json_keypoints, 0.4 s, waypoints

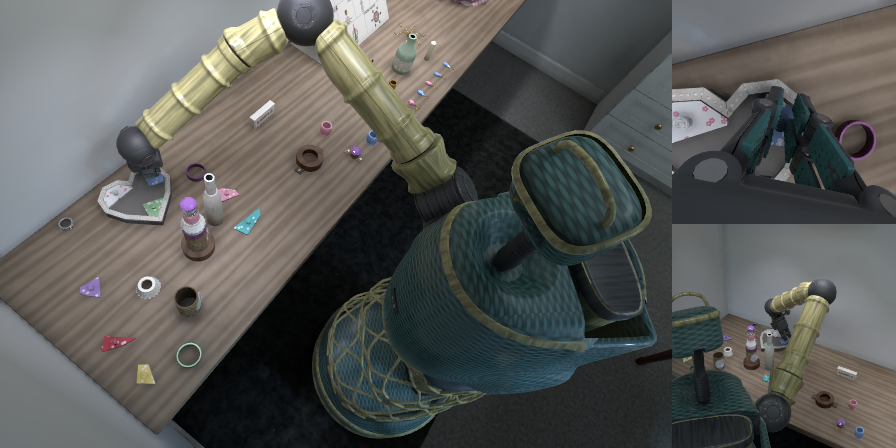R 821 -447 66, 10 -37 -93, -96 -28 1, 13. Base. Camera 538 294 1154, -19 -45 -87, -98 8 17
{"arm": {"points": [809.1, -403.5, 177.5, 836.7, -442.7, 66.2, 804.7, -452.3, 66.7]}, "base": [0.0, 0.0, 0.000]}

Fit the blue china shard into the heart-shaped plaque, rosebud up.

{"arm": {"points": [808.3, -405.3, 167.6, 833.9, -443.8, 56.0, 807.2, -452.2, 56.2]}}
